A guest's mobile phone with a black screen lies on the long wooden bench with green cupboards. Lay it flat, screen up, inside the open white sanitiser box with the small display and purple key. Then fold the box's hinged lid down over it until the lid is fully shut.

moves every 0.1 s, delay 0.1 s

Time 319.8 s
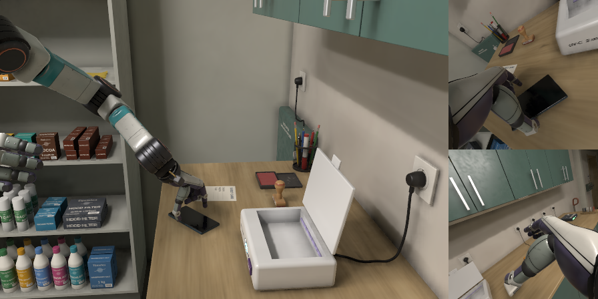C521 R435550372584539538549473417093t515490622i521603619m504605623r487605619l472601598e330602362 L479644497499600499429499430053t515502622i516404621m506464587r492468578l482468570e410572541

L500511499
L499507500
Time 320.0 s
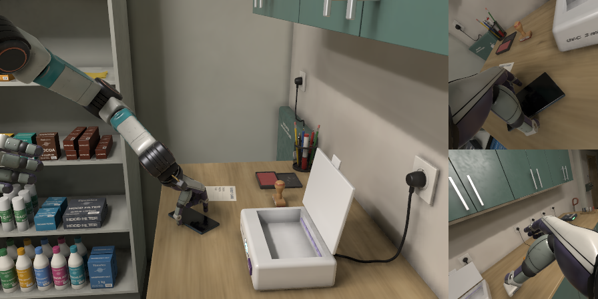C521 R435550372584539538549473417093t515490622i521603619m504605623r487605619l472601598e330602362 L479647497499600499429498430053t515502622i516404621m506464587r492468578l482468570e410573539

R500500500
L499500501
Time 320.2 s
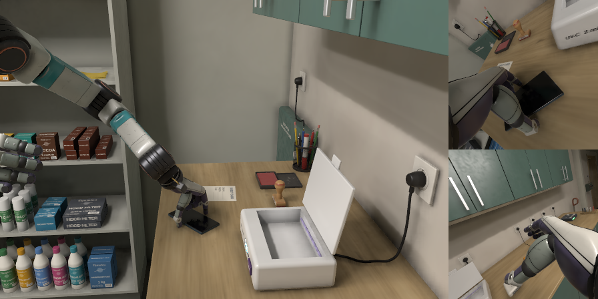C521 R435550372584539538549473417093t515490622i521603619m504605623r487605619l472601598e330602362 L479648497499600499429498430053t515502622i516404621m506464587r492468578l482468570e410574539

L499500501
hold
hold
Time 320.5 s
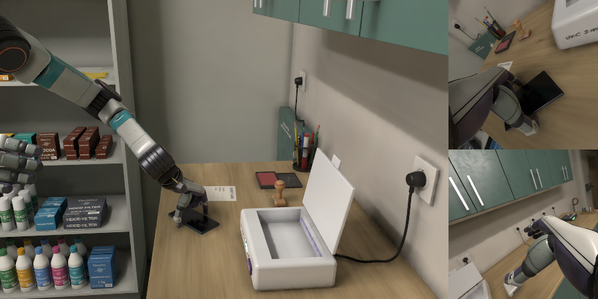C521 R435551372584539538549473417093t515490622i521603619m504605623r487605619l472601598e330602362 L479648497499600499429498430053t515502622i516404621m506464587r492468578l482468570e409573539

hold
hold
Lt499499501
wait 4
L499500501i500496499
Lt499497500i499499500
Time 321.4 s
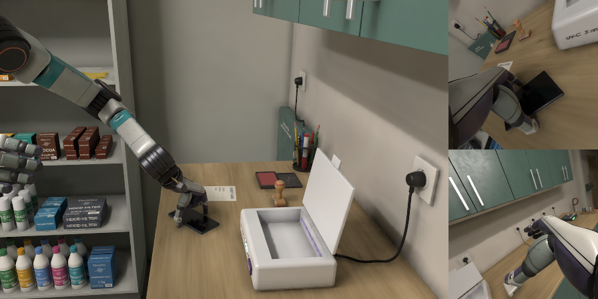C521 R435551372584539538549473417093t515490622i521603619m504605623r487605619l472601598e330602362 L479648497499600498429498430053t516501623i516403621m506464587r492468578l482468570e409573540

hold
hold
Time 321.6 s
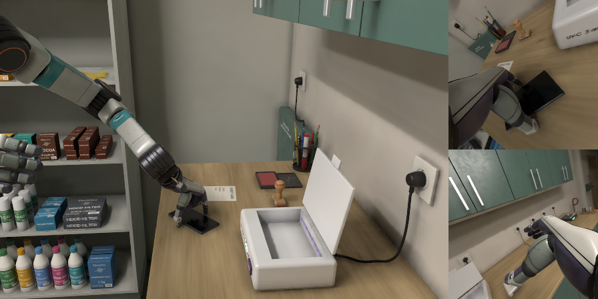C521 R435551372584539538549473417093t515490622i521603619m504605623r487605619l472601598e330602362 L479648497499600499429498430053t515501622i515402620m506464587r492468578l482468570e409573540

Lt500497500i500504501
Lt500496499i500504501
L500500500500500500500t500496500i500504501
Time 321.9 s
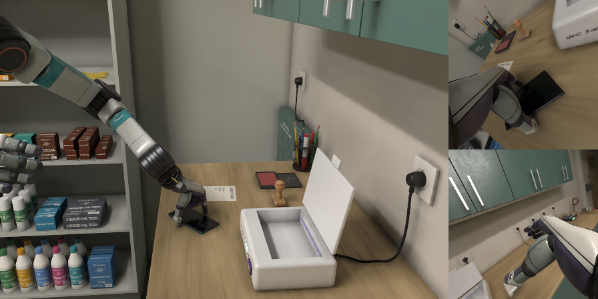C521 R435551372584539538549473417093t515490622i521603619m504605623r487605619l472601598e330602362 L479648497499600499429498430051t515500622i515404621m506464587r492468578l482468570e409573540

Lt500496500i500503501
Lt500496500i500504501
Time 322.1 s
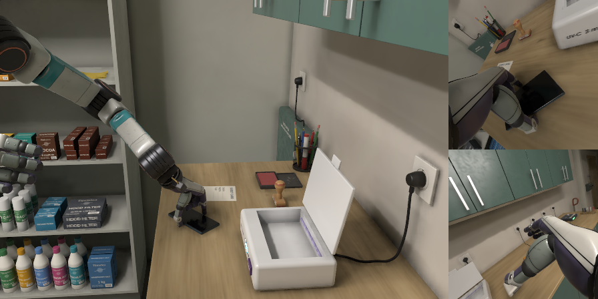C521 R435550372584539538549473417093t515490622i521603619m504605623r487605619l472601598e330602362 L479648497498600498429498430046t515497622i515408622m506464587r492468578l482468570e409573540

Li500505501
Lt500496500i500505501
Li500499500
Lt500497500i500498500
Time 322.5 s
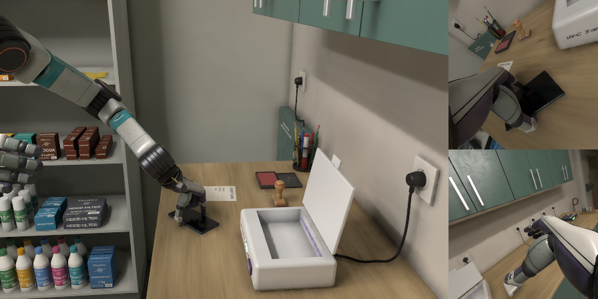C521 R435550372584539538549473417093t515490622i521603619m504605623r487605619l472601598e330602362 L479648497498600498429498430043t515494622i515410622m506464587r492468578l482468570e409573540

Lt500501500i500502500
Lt500496500i500508501m500501498r500501498l501500499
Lt500491500i500512501m500502496r500501496l501501496
Lt501489500i501512501m500502496l502501496
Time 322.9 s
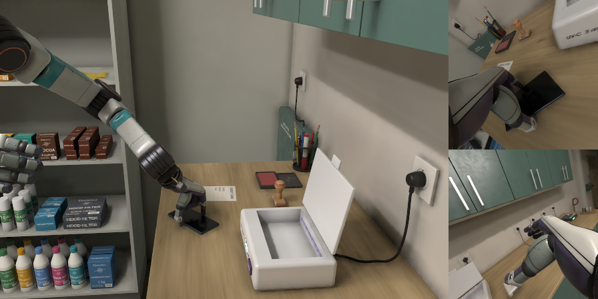C521 R435550372584539538549473417093t515490622i521603619m504605623r487605619l472601598e330602362 L479648497498600498429498430041t515494622i515413622m506465585r492469576l482468569e409573540

Lt501485499i501514501m500502496r500501496l502501496
L500498500m500502496r500501496l502500496
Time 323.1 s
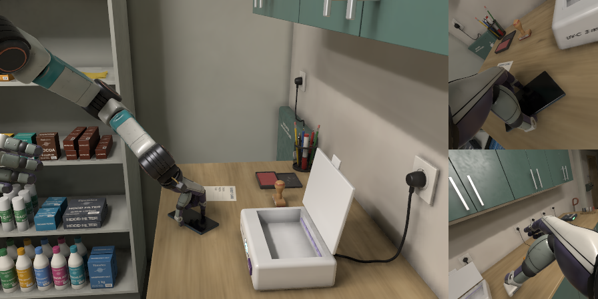C521 R435550372584539538549473417093t515490622i521603619m504605623r487605619l472601598e330602362 L479647497498600498429498430039t515494622i515413623m506466582r492470574l483469566e409573540

L500491500m500501496r500501496l501501496
L501481500500501500500t500486499m500501496r500501496l501501496
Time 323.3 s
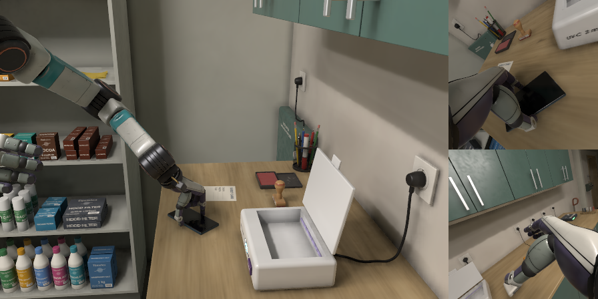C521 R435551372584539538549473417093t515490622i521603619m504605623r487605619l472601598e330602362 L479646497498600499429498430039t515494622i515414623m506467580r492470572l484469563e409573540

L503468497501505498500m500501496r500501496l500501496e505482509
L506458495502509496500m500501496r500501496e507476511
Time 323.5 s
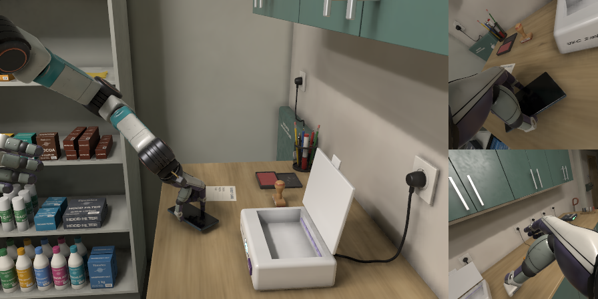C521 R435550372584539538549473417093t515490622i521603619m504605623r487605619l472601598e330602362 L479640497500600499427499432039t515494622i515415623m506468577r492471570l484470560e410569542

L513454489502511495500t501485499m500501496r500501496l500499498e511476508
L520456483502513495500m500500496r500500496e517479503
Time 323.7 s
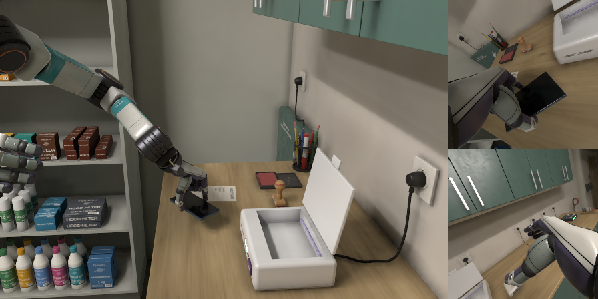C521 R435550372584539538549473417093t515490622i521603619m504605623r487605619l472601598e330602362 L482630495503600500421503438038t515495622i515415623m507468575r492472568l483470559e412564544

L527462477503514494500e524481497
L533469473503514494500m500500497r500500497l500499499e530483491
